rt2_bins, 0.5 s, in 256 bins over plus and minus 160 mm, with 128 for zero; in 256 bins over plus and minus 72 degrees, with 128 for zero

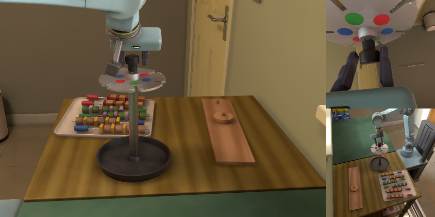R 475 165 276, 1 57 -82, -100 3 1, 39. Base. Camera 473 -604 510, 11 90 -42, 99 -11 2

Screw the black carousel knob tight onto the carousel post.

0 127 122 129 104 128 172 97 128 128 128
